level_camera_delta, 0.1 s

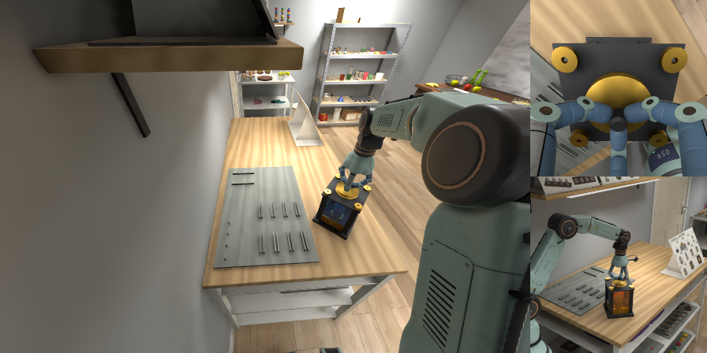R 309 459 465, 0 100 0, 38 0 -93, 14, tips 0 -16 132, 13 7 133, -12 7 132. Base. Head -5 41. Camera 659, 0 66 75, 100 0 0

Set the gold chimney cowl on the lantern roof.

R500490499500500500510t500493500i506504499m494503499 B500500500
